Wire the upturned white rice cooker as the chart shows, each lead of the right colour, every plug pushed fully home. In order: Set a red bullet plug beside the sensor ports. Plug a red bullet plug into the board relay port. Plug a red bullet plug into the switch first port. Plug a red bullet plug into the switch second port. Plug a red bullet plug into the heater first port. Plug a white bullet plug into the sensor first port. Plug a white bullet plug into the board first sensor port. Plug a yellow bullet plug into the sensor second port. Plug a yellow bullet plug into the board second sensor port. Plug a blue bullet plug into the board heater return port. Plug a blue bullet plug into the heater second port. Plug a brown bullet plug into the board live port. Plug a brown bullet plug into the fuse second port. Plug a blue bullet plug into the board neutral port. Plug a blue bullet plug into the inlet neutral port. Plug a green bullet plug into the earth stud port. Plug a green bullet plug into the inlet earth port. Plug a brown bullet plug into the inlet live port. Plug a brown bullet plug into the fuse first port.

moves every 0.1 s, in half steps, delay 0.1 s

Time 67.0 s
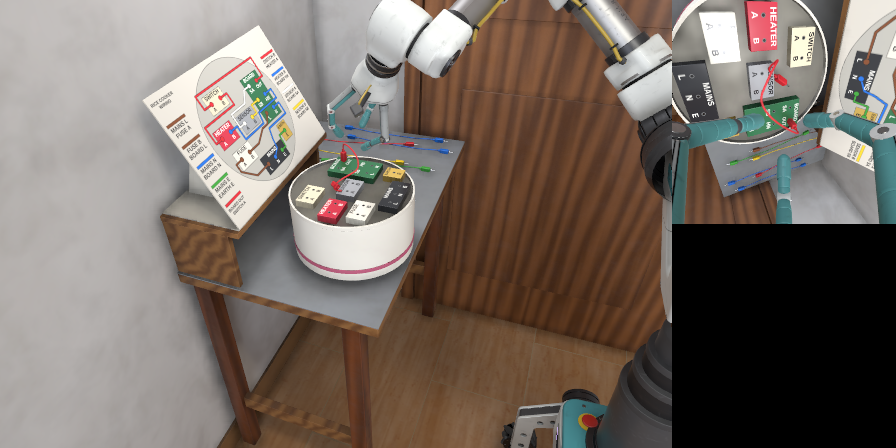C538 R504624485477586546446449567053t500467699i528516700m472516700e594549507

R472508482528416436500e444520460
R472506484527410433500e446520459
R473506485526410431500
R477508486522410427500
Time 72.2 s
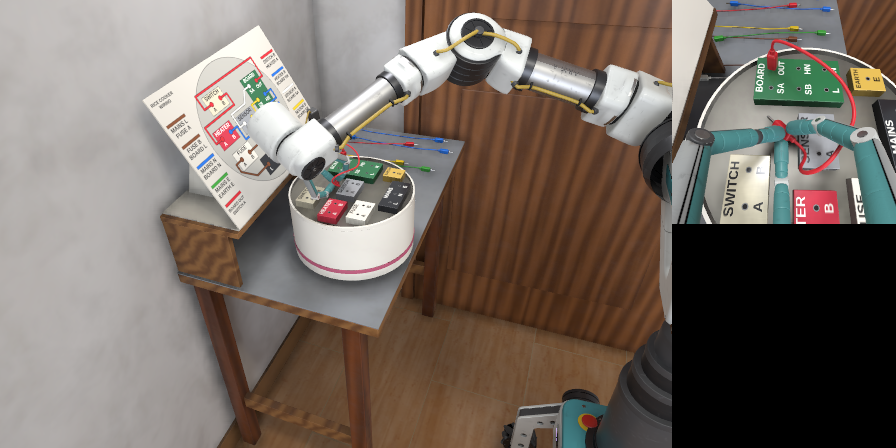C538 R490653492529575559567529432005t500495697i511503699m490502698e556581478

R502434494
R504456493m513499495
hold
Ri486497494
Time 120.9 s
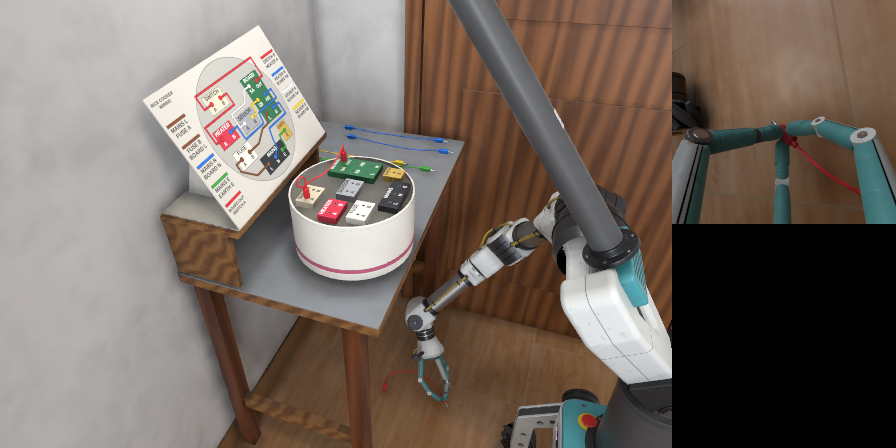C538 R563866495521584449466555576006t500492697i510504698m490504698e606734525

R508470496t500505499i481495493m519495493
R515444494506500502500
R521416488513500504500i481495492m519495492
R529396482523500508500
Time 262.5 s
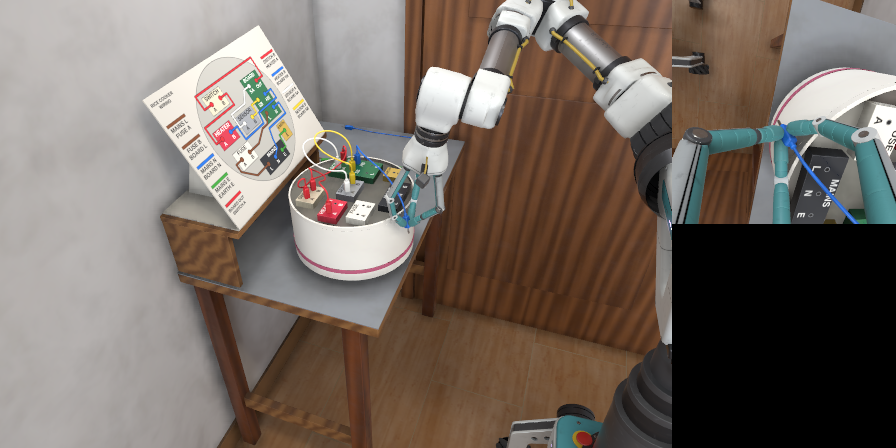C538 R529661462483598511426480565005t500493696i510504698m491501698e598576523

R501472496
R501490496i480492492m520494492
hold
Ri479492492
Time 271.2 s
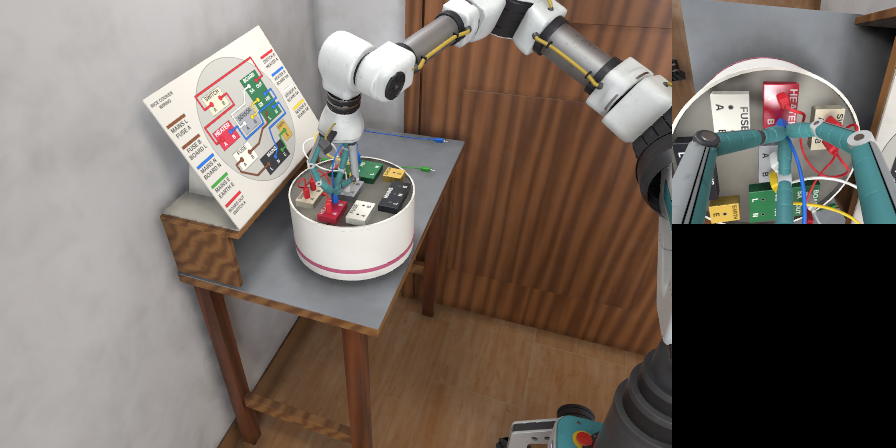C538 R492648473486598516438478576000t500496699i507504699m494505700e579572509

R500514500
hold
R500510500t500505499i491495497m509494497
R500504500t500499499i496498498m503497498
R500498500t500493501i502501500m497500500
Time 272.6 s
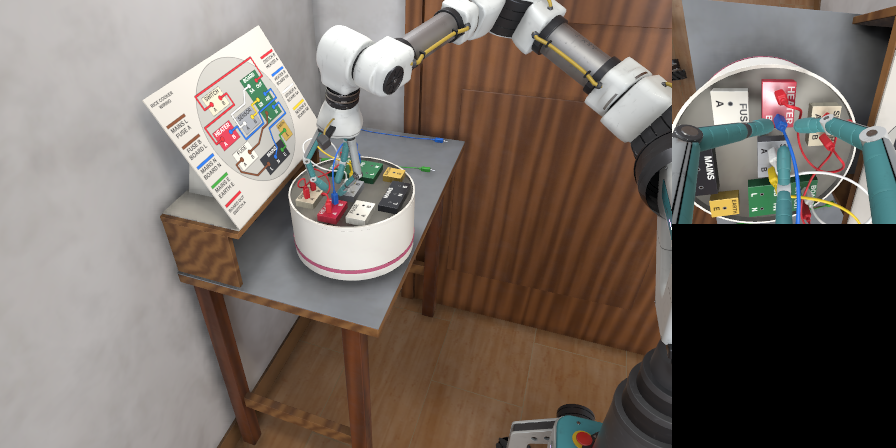C538 R492645473486598516438479576026t500481699i516509699m483510699e580571509

R501468496e504484493
R504434495
R515388492501498498500
R530364498500494494500
R557376530498490487500e542464508
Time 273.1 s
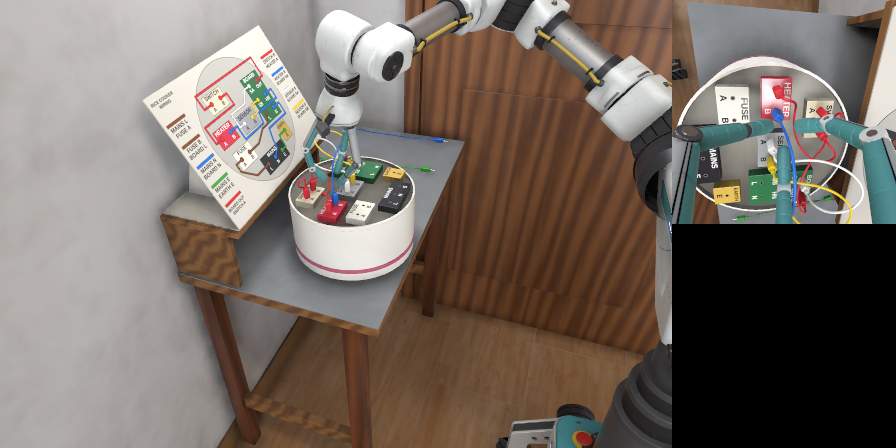C538 R493637473487598516438479576025t500481699i516509699m484510699e581567507

R583408568494484479500e559482532
R597454607492480474500e567508556
R596488627489476471500e565528564
R586512639487474468500e554542560
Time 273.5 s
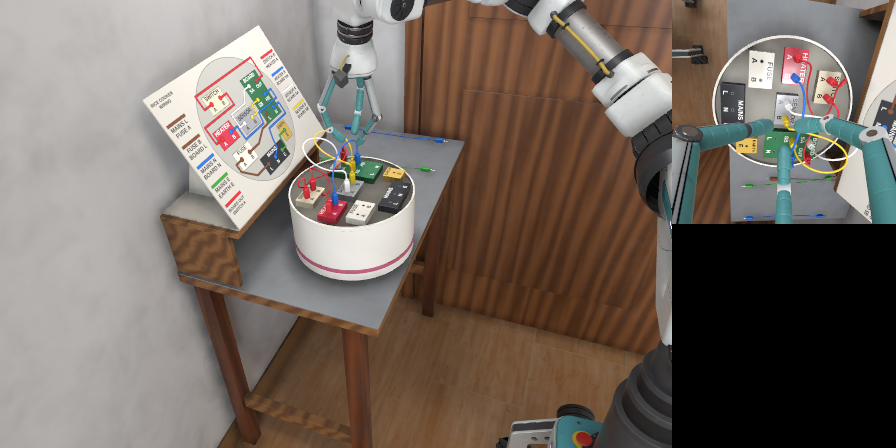C538 R505620481494599513431486571025t500481699i516509699m484510699e590563511

R575522646486472466500e543528542
R562524648484470465500e527508520
R553522651482470465500e509498503
R543524654482468466500e484508497
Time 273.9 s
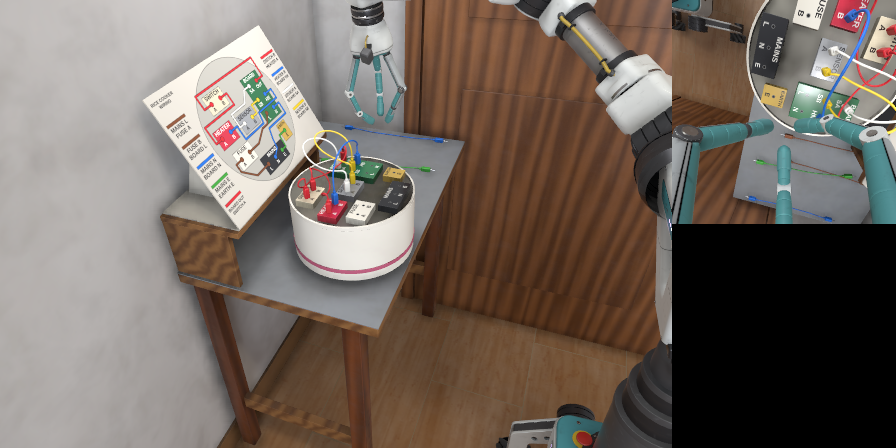C538 R519623505511599505420506559025t500481699i516509699m484510699e599567519

R535540653481470468500t500497500i503502500m497502500e459528497
R519576631479470470500t500491500i508505500m492505500
R507614599480472470500t500489500i509506500m491505500
R490646560480474472500t500493500
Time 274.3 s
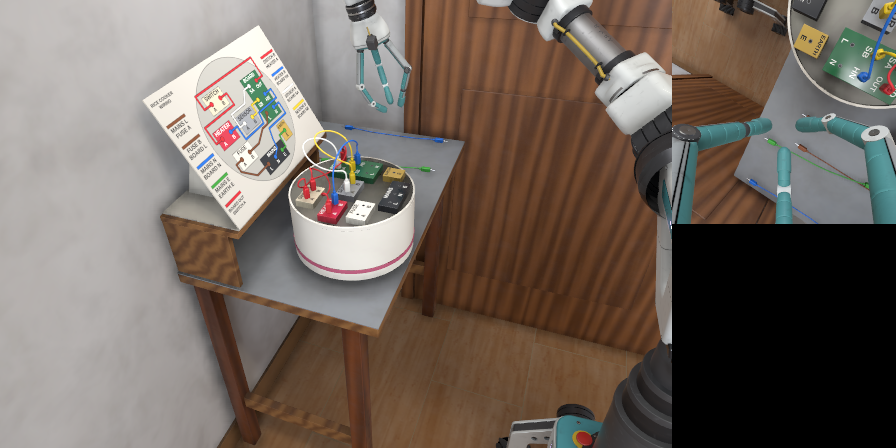C538 R526629530529596496414528543033t500477699i520511699m480512699e595570519

R481664532481476475500e403606476
R478668514484480480500i501500500e405606468
R480666508486484485500e413608462
R484650509492490491500e427604467
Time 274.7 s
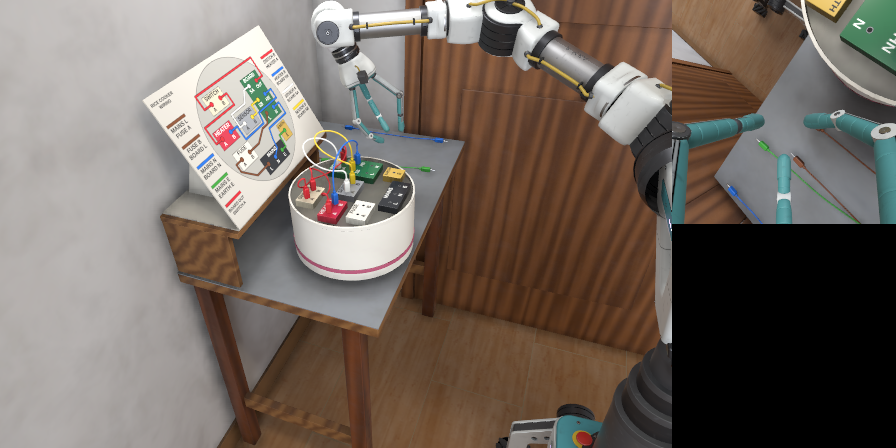C538 R525651538543590490414544528047t500470699i526515699m474515699e580586516

R489632509497494497500e448590474
R494604504
R500576500
R503546499
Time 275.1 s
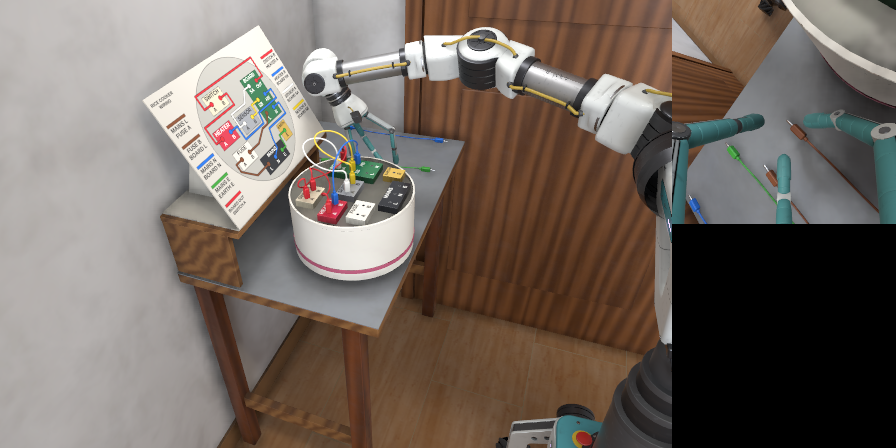C538 R522677540549587488416550520047t500470699i526515699m474515699e571600512

hold
hold
hold
hold
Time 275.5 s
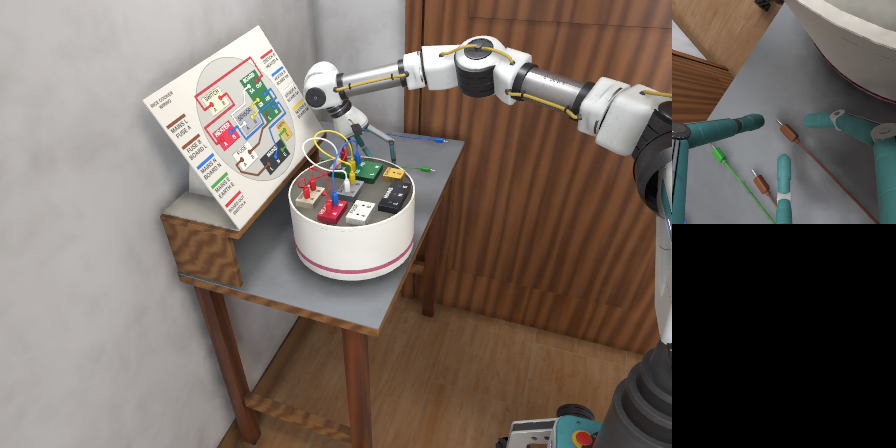C538 R522684540548587488415549520047t500470699i526515699m474515699e571603512

hold
hold
R506496496
hold
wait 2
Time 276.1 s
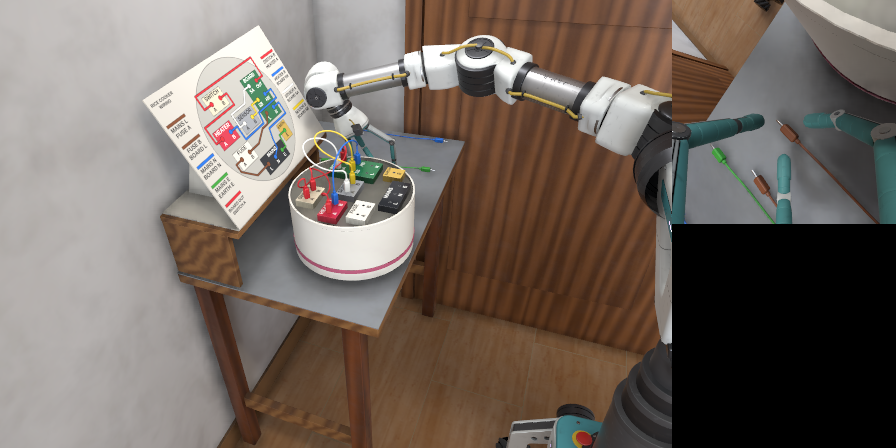C538 R522684540548587489415549520047t500470699i526515699m474515699e571603513

hold
R507504498500504500500t500505500i496497500m505497500
R512516502498510499500t500511500i491495500m509495500
R519530506498518499500t500511500i490495500m509495500
R522542510498524499500t500504499i495497499m505497499
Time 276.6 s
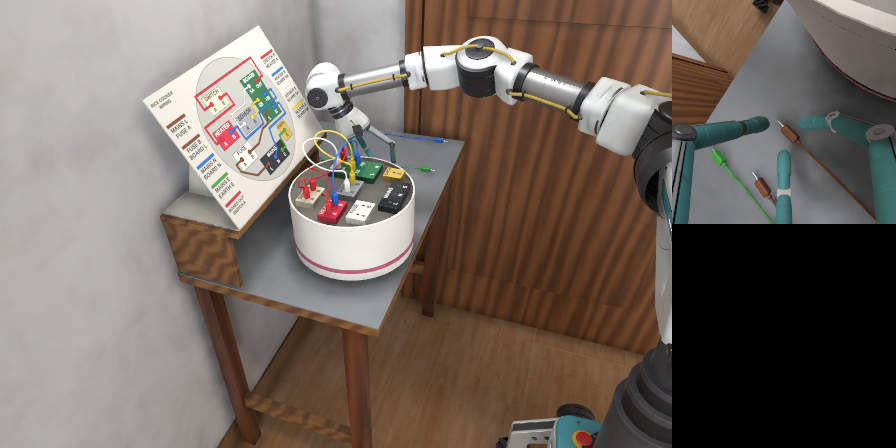C538 R523685541548587487416549523032t500478699i520511699m481511699e571603513

R521544505500520500500t500501500i499500500m501499500
R515540501i500499500
R509530497t500505499i495497499m505497499
R505518497t500501500i499499500m501499500
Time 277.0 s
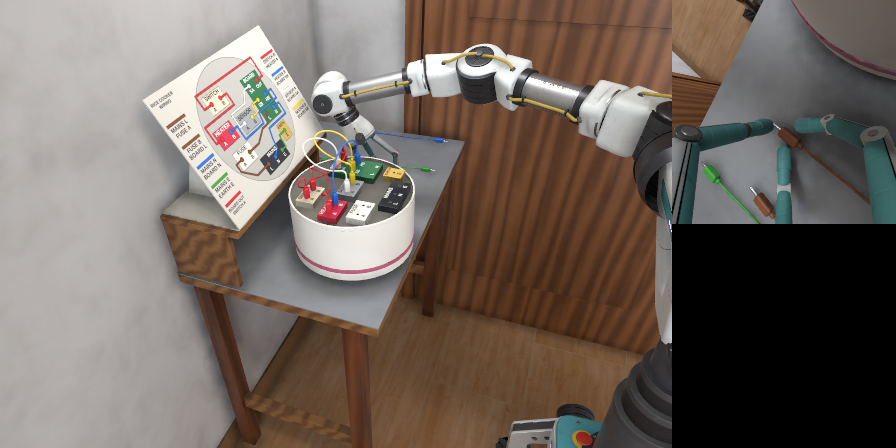C538 R526692542546587481419550531026t500481699i517510699m483510699e573608515

R505510497t500503501i497499501m503498501
R504506495t500502501i498499501m502499501
Rt500504500i497500501m503499501
Rt500505500i496500501m504499501
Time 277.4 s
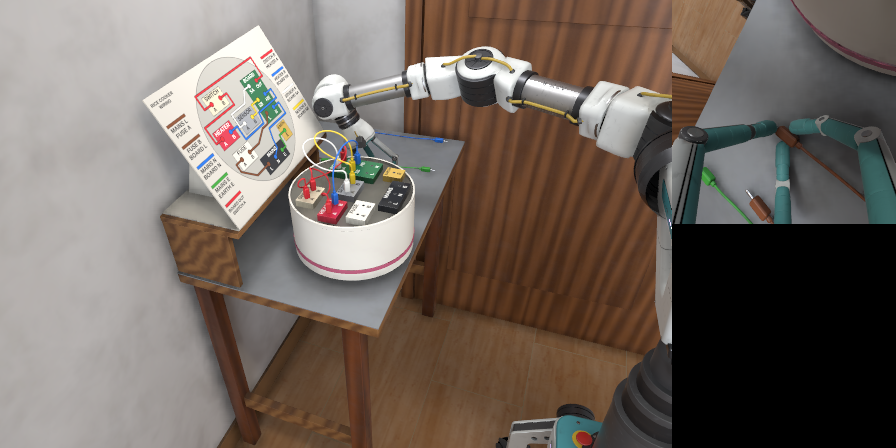C538 R526694542546587482419550531015t500485700i512505699m488505699e572609514

Rt500501500i500502501m500502501
R503504497t500504498i496499498m505500498
Rt500508496i491496496m510497496
Rt500511496i487495495m513495495
R504498495i488496496
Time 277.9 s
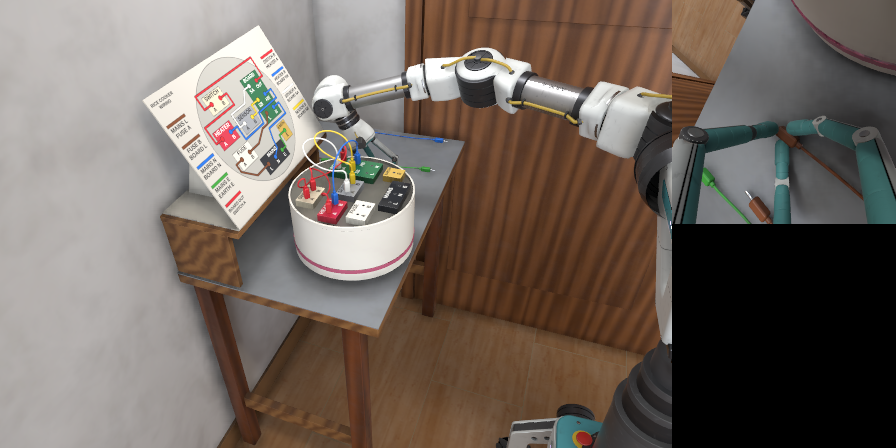C538 R526695542546587481419550531010t500487698i511504698m490503698e572610514

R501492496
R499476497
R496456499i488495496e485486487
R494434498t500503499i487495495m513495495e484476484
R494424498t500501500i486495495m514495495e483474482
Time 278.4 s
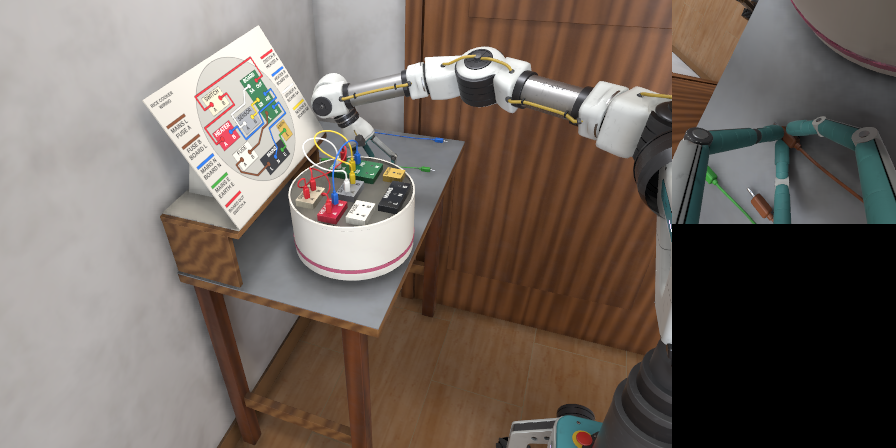C538 R525692542546587481419550531006t500493697i510504698m490503698e572609514

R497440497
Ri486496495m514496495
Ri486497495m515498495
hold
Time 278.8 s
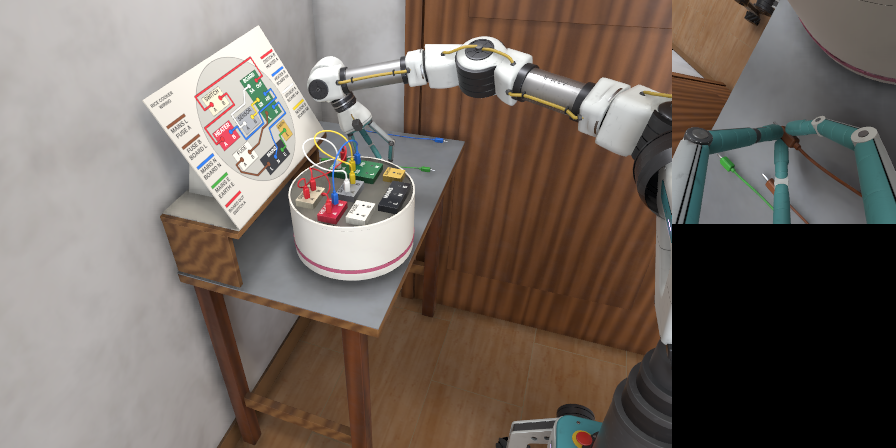C538 R524683542546587482419550531006t500492697i510503698m490502698e571604513

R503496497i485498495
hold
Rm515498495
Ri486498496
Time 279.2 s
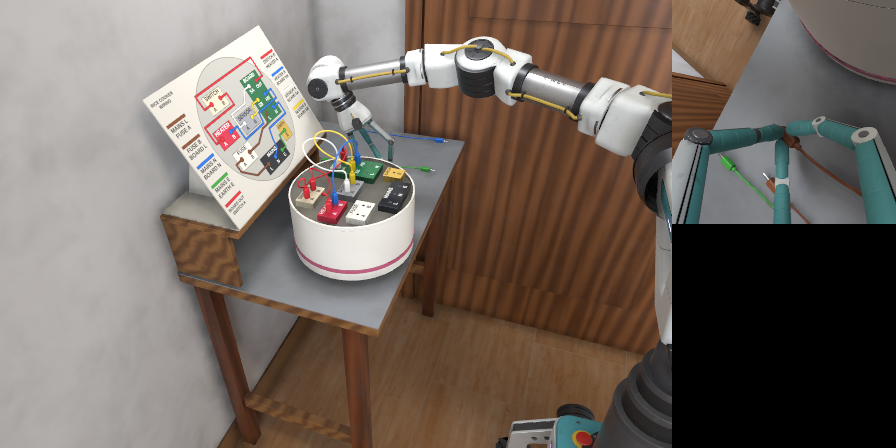C538 R524683542546587481419550531006t500493697i510504698m490503698e571604513

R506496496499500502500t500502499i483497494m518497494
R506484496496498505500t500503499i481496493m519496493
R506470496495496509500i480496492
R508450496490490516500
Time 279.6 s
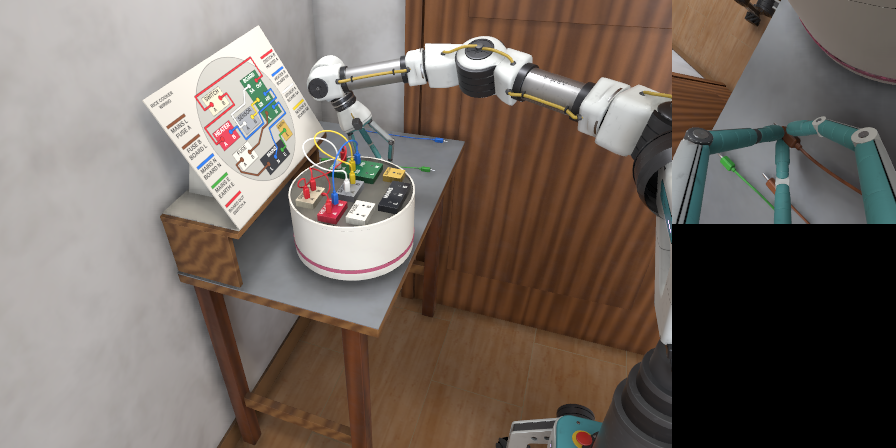C538 R524682542546587481419549531006t500493697i510504698m491503698e572603514

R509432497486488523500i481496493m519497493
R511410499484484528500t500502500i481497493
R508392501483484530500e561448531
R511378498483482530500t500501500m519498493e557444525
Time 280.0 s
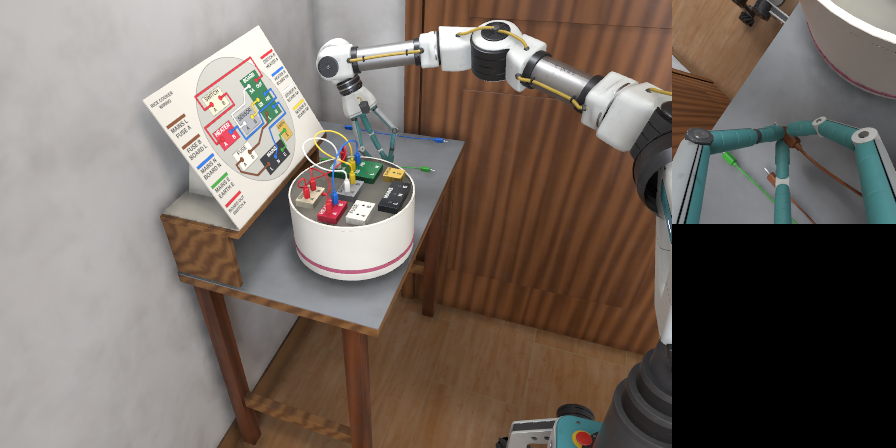C538 R524675542539590478413543524006t500494697i510504698m490504698e581597520

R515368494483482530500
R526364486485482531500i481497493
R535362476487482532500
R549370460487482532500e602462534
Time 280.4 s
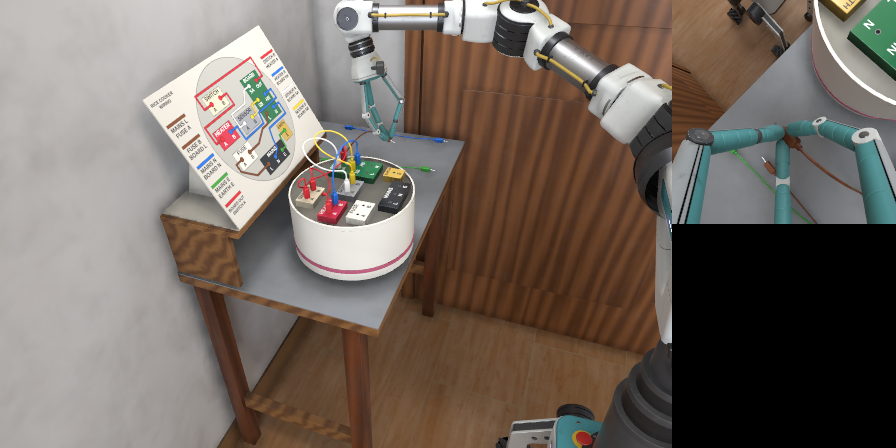C538 R525653542523593473404527510006t500494697i510504698m490504698e593587525

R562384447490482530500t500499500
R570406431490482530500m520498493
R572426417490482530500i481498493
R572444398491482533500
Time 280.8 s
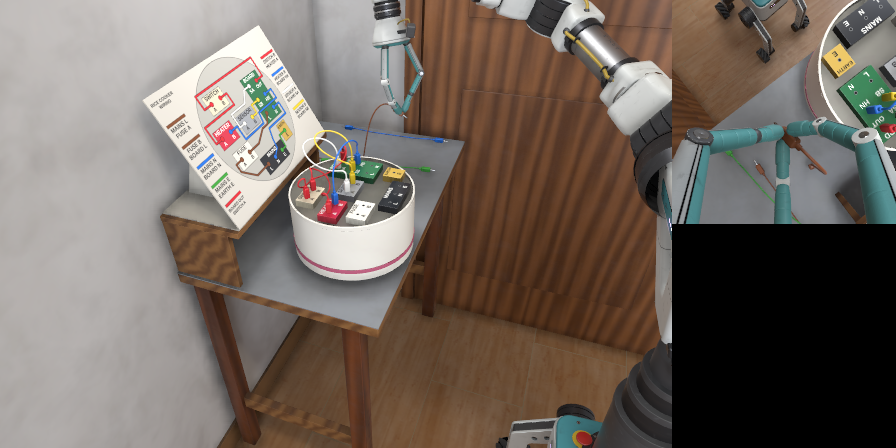C538 R533634534509595469400509498006t500493697i510504698m491504698e613581531

R574458381491482533500
R569470363493482533500e612536519
R564478348494482532500
R547486341494482532500
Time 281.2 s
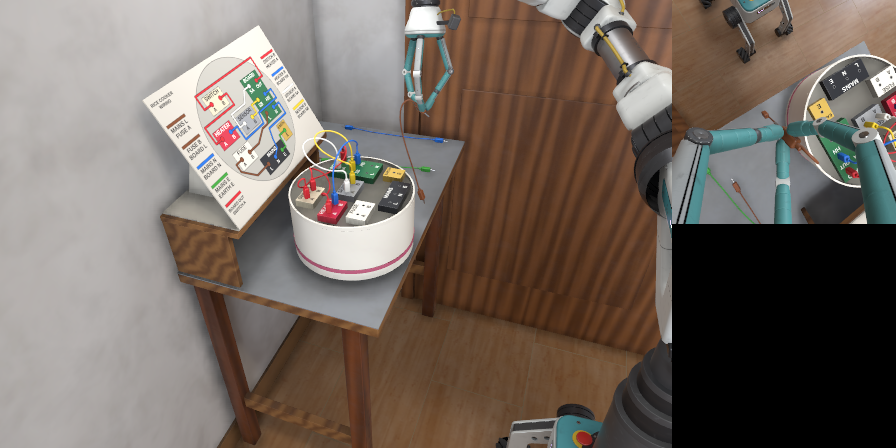C538 R544626516494594466401489488006t500493697i510505698m491504698e634586536

R534488336495482532500
R510492339495482532500
R488494342497482533500
R464498351497482533500e488486498
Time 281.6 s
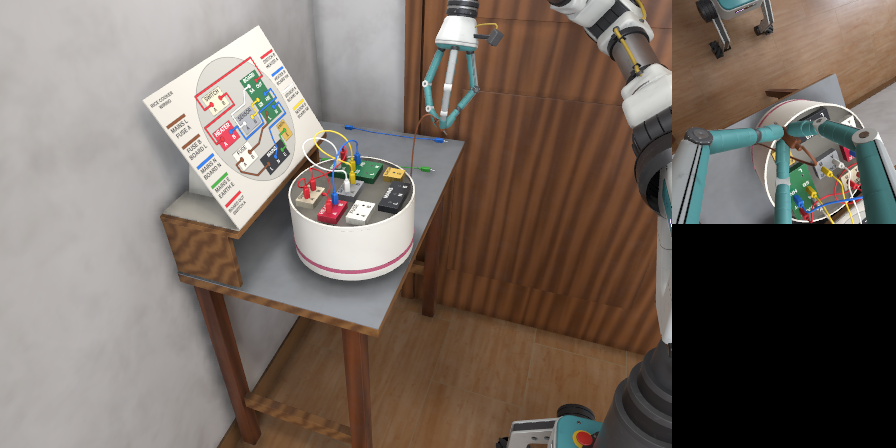C538 R549624490480591464407471478006t500493697i510505698m491504698e645591537

R444502365499482535500e476478496
R431504390499484535500i480497493
R424504418501484536500
R419504452501484536500
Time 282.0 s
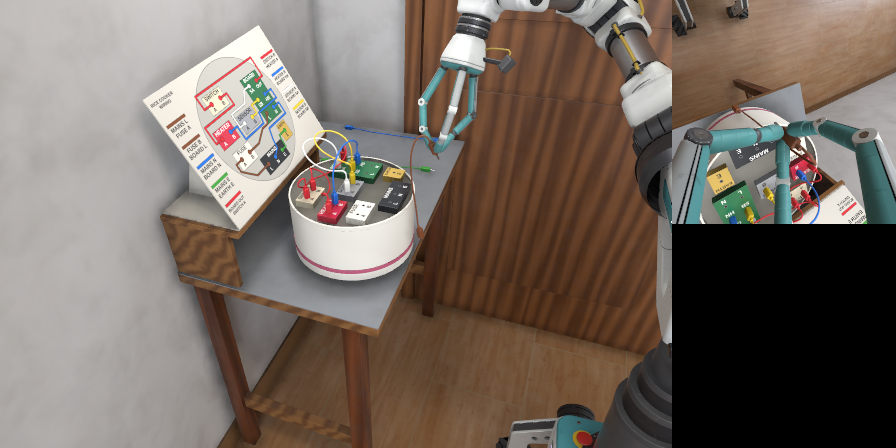C538 R542624470469587461415456470006t500493697i510505698m491504698e641587536

R416504480502484537500
R416502512505486535500
R416502537507488536500
R421500566507490530500e500526506
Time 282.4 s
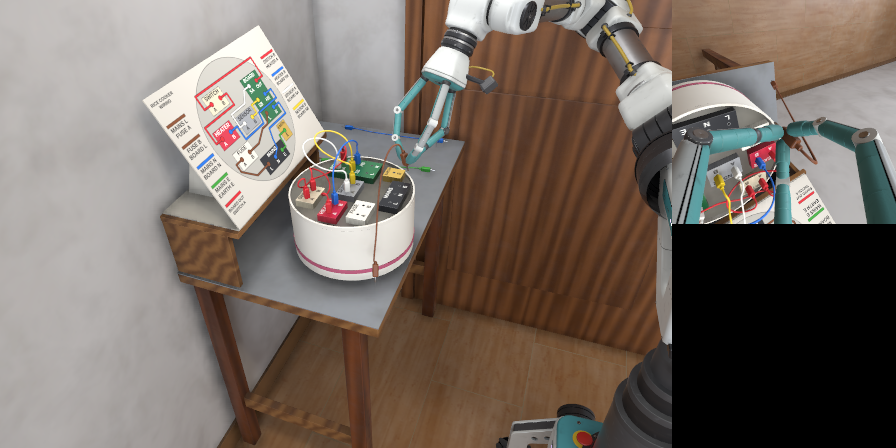C538 R525625463454579459430439461006t500493697i510505698m491504698e635587536

R428502590505492523500e506524506
R443506607504496514500e509522505
R458516612e511524506
R476536610e521532507
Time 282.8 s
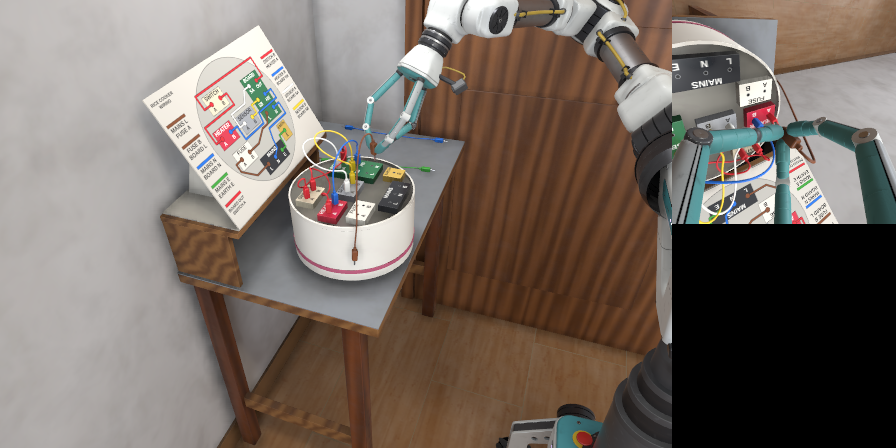C538 R512625476446573458442432456006t500493697i510505698m491504698e635590537

R493558601e527536507
R504574588
R509578575
R511574556
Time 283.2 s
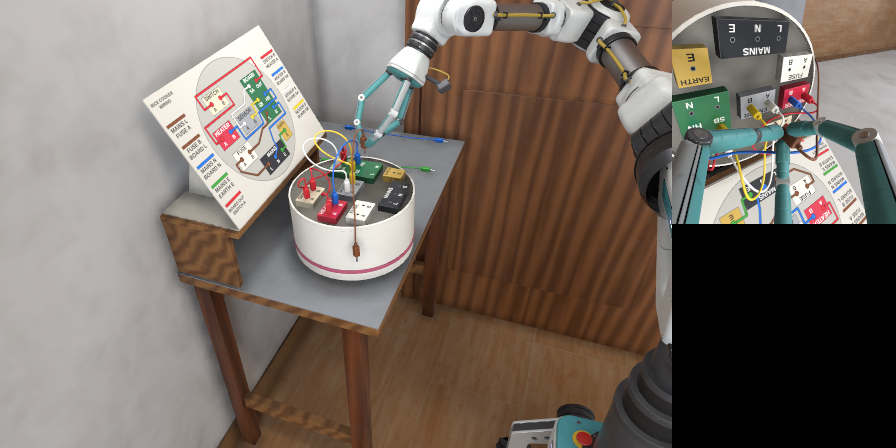C538 R509632492445572458443431456006t500493697i510505698m491504698e638596538

R509566541
R509546524
R505524510502500501500
hold
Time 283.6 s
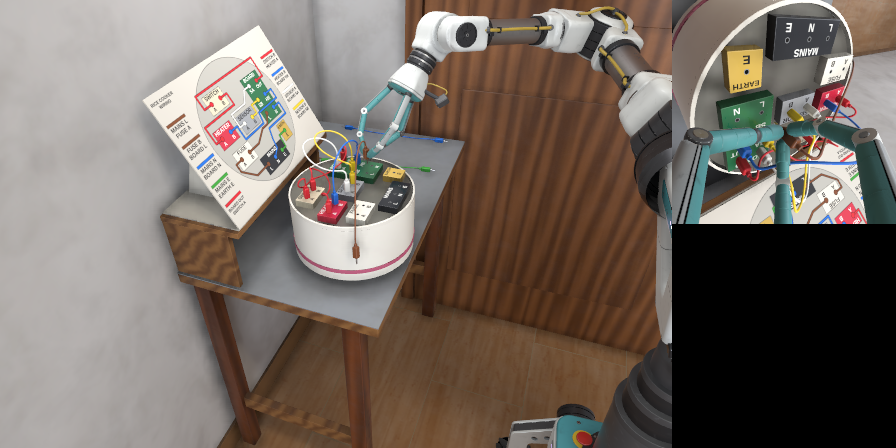C538 R511645503445573459443431456006t500493697i510505698m491504698e642601539

hold
hold
hold
hold
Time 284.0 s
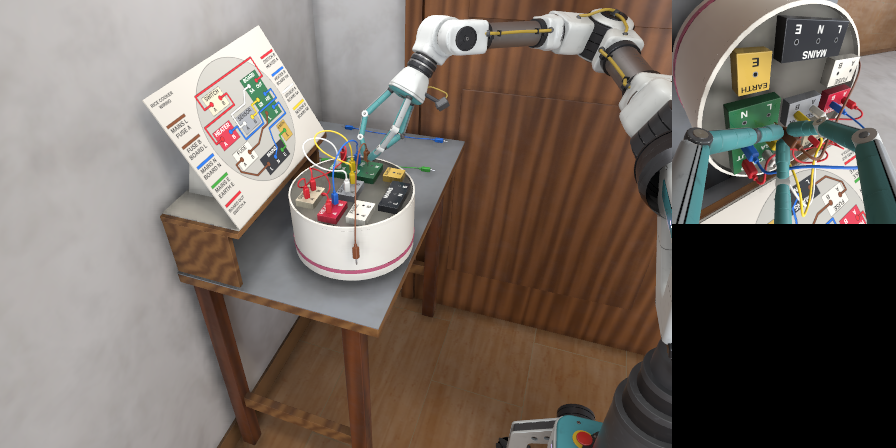C538 R511646503445573459443431455006t500493697i510505698m491504698e642601539

R499496497
hold
hold
hold
